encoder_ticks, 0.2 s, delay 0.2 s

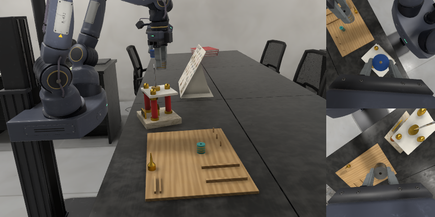R joints -32 24 -10 92 -15 72 53, 443 -101 301, 0 0 -100, 43 90 0, 34. L joints -16 21 -5 90 7 81 71, 415 102 324, -23 -37 -90, -85 53 0, 45. Torso joints 504. Base. Camera 472 -1220 483, -3 95 -31, 100 1 -6
1685,2322,1929,3096,1876,2872,2651,34,1861,2290,1995,3073,2123,2971,2850,45,504,0,0,2048

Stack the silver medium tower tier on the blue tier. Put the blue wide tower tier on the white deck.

1686,2323,1929,3096,1876,2872,2651,28,1885,2255,1984,3108,2116,2975,2817,39,504,0,0,2048
